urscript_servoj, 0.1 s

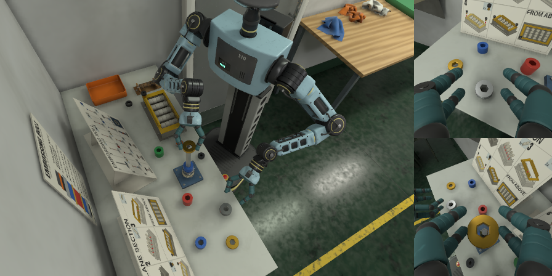R joints 44 8 -51 113 26 -89 118, 485 83 1051, 55 44 -71, 63 -78 0, 47, tips 19 -32 131, 19 31 131, -19 33 131, -19 -33 131. L joints -32 52 0 129 1 -40 142, 460 320 888, 83 0 -55, 1 -100 1, 59, tips 19 38 131, 19 -38 131, -19 -37 131, -19 37 131. Torso joints 730. Base. Camera 872 422 1893, -46 -31 -83, -64 76 7
servoj([0.7739, 0.1366, -0.8887, 1.9801, 0.4451, -1.5570, 2.0518]) # right
rq_move(148) # right
set_thumb([0.019, -0.032, 0.131]) # right
set_index([0.019, 0.031, 0.131]) # right
set_middle([-0.019, 0.033, 0.131]) # right
set_ring([-0.019, -0.033, 0.131]) # right
servoj([-0.5619, 0.9085, -0.0086, 2.2466, 0.0098, -0.6923, 2.4871]) # left
rq_move(120) # left
set_thumb([0.019, 0.038, 0.131]) # left
set_index([0.019, -0.038, 0.131]) # left
set_middle([-0.019, -0.037, 0.131]) # left
set_ring([-0.019, 0.037, 0.131]) # left
set_torso([0.730])
set_base([0.000, 0.000, 0.0000])

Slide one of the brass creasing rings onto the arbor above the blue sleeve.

servoj([0.7631, 0.1429, -0.8935, 1.9772, 0.4392, -1.5432, 2.0492]) # right
rq_move(147) # right
set_middle([-0.019, 0.011, 0.126]) # right
set_ring([-0.019, -0.011, 0.126]) # right
rq_move(119) # left
set_middle([-0.019, -0.038, 0.131]) # left
set_ring([-0.019, 0.038, 0.131]) # left
set_base([0.000, 0.000, 0.0001])
